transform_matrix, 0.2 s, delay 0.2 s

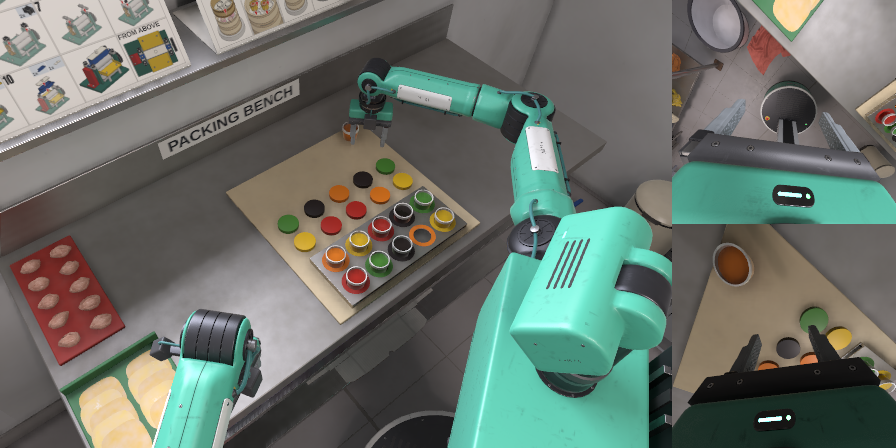R 515 -669 94, 0 2 -100, -97 -26 0, 70. L 482 134 261, 0 0 -100, 0 -100 0, 110. Base. Camera 261 348 1083, 19 -57 -80, -94 -35 3
right matrix: 0.262 -0.965 -0.002 0.515 -0.965 -0.262 0.020 -0.669 -0.019 -0.004 -1.000 0.094; gripper: 0.070
left matrix: 1.000 0.000 -0.002 0.482 0.000 -1.000 0.002 0.134 -0.002 -0.002 -1.000 0.261; gripper: 0.110
base: 0.000 0.000 0.000

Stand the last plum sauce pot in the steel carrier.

right matrix: 0.262 -0.965 0.002 0.577 -0.965 -0.262 0.009 -0.736 -0.008 -0.004 -1.000 0.094
left matrix: 1.000 0.000 -0.002 0.483 0.000 -1.000 0.001 0.134 -0.002 -0.001 -1.000 0.261
